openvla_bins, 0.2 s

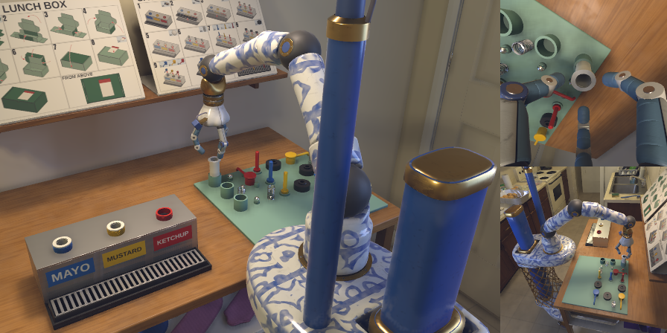R -107 -51 1480, -2 88 48, -53 -41 74, 56, tips 0 -35 146, 31 18 147, -32 18 147. Base. Camera 790, 2 -88 -47

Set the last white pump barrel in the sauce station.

128 140 135 128 128 128 100 128 128 128 128 128 128 128 128 128 128 128 128
